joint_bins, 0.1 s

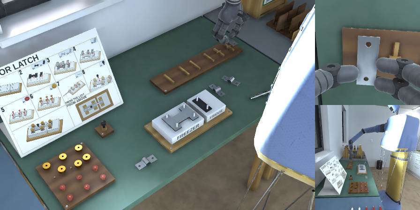R joints 83 78 -119 103 -55 -9 42, 537 -642 58, 1 0 -100, 35 94 0, 22, tips 0 -24 159, 15 21 160, -15 21 160. Torso joints 877. Base. Camera 48 766 1111, 36 -61 -71, -86 -52 1

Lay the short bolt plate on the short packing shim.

133 128 126 137 123 125 137 12 128 128 128 128 128 128 128 128 128 127 128 128 128
